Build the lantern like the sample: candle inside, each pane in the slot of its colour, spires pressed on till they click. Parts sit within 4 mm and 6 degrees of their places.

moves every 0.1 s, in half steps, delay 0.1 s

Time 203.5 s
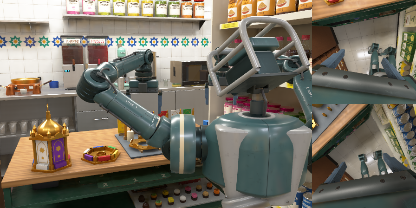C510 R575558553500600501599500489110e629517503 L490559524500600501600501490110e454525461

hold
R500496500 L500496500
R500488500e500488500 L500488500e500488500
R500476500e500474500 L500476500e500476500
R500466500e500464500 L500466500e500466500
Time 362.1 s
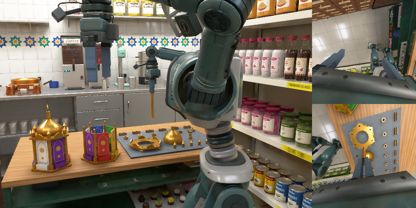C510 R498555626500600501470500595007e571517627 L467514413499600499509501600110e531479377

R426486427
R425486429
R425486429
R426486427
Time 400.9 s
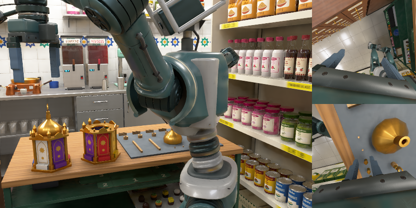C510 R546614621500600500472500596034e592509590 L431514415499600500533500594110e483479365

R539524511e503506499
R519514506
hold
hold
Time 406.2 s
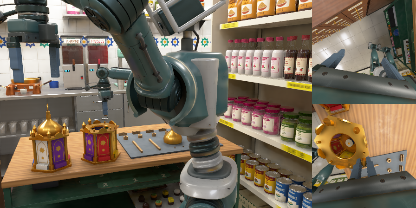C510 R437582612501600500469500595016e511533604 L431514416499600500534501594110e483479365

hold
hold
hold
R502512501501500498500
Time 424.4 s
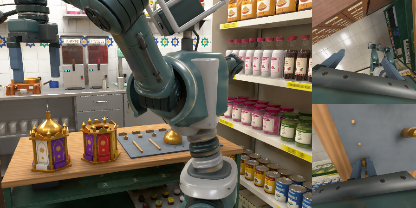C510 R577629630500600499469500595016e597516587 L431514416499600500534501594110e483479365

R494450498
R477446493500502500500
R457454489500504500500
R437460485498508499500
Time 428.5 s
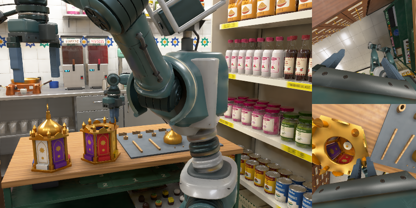C510 R451589600500600500568500574016e526537608 L431514416499600500533501594110e483479365

R500514500
hold
hold
hold
R500500500500500500510
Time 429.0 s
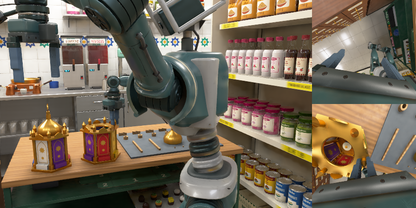C510 R451591600500600500568500574016e526538608 L431514416499600500533501594110e483479365

hold
hold
hold
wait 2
R500472500
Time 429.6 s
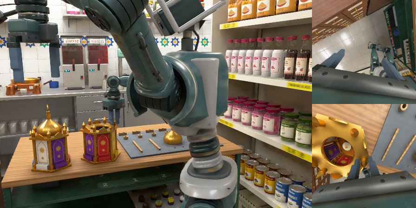C510 R451591600500600500568500574026e526538608 L431514416499600500533501594110e483479365

R502444501
R504432500
R512434503501500498508
R531458508501496498500
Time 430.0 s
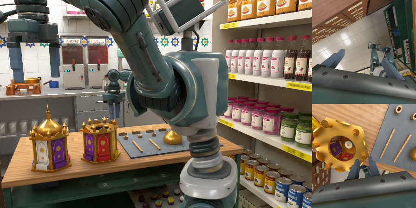C510 R452581600500600500568500574026e526535608 L431514415499600500533501594110e483479365

R550488514500494500500
R572508518500490500500
R588516522498486499500
R594520523498484499500
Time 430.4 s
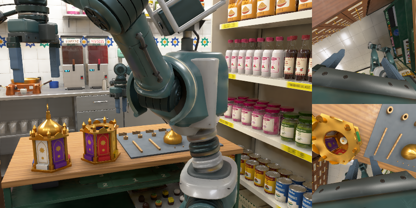C510 R463577603500600501564500577034e537532610 L431514416499600500534501594110e483479365

R596524524500482500500
R596528524500480500500
R596530524500478500500
R596530524500476500500
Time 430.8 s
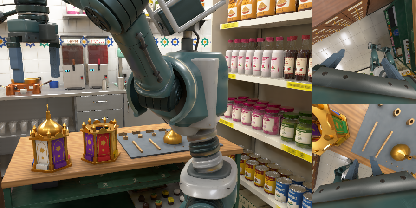C510 R484582608500600500553500585034e559526609 L431514416499600500533500594110e483479365

R595530525500476500500e584466467
R595530525500474500500
R596532524500474500500
R596532524501474498500
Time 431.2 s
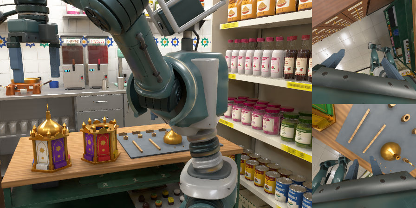C510 R505589613499600500535500594034e578518601 L431514416499600500533500594110e483479365

R594532523501472498500
R594532523500472500500
R595532525500472500500
R595532525500474500500
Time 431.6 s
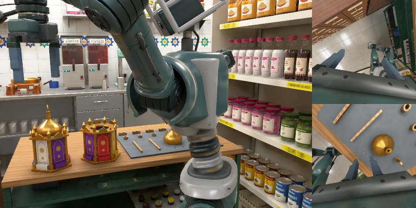C510 R529597619500600500513500599034e592509590 L431514416499600500533501594110e483479365

R595534525500474500500e533490466
R596534524501474498500
R594532523500476500500
R594532525500478500500
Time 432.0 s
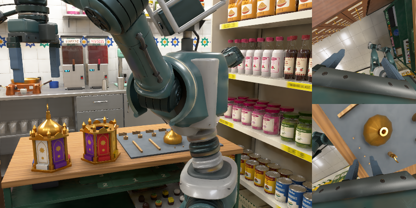C510 R551605624500600500493500600034e598507583 L431514416499600500534501594110e483479365

R594532525500478500500
R594532523501480498500
R594532523501482498500e519524484
R588530522500484500500e516526487
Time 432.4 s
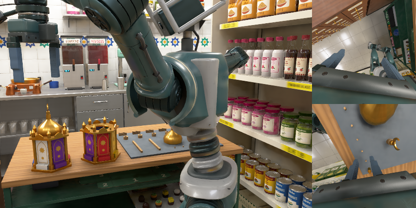C510 R569612629500600500479500598034e601508581 L431514416499600500533500594110e483479365

R578528521500488500500e512528492
R561520516500492500500e509524495
R543514511500496500500
R522508504501498498500
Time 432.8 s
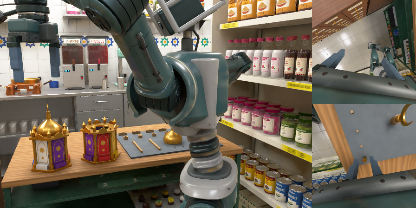C510 R586618634499600499470501595034e604515578 L431514416499600500533501594110e483479365

R506502502
hold
hold
R500512500
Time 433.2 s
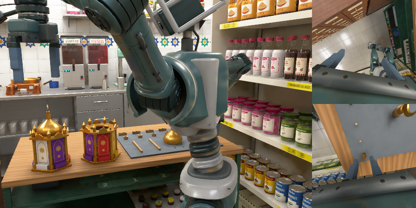C510 R589619634500600499469500595034e604516578 L431514416499600500534501594110e483479365

R500522500
R499526502
R500528500
R500528500
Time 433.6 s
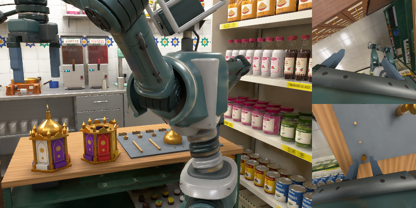C510 R589623635500600499469501595034e603518580 L431514416499600500534501594110e483479365

R500526500
R500520500
R500514500
R500508500
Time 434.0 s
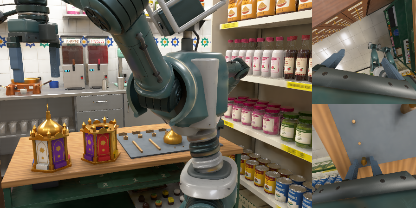C510 R589628634500600499469501595034e602521582 L431514416499600500533501594110e483479365

hold
hold
R500500500500500500466
hold
hold
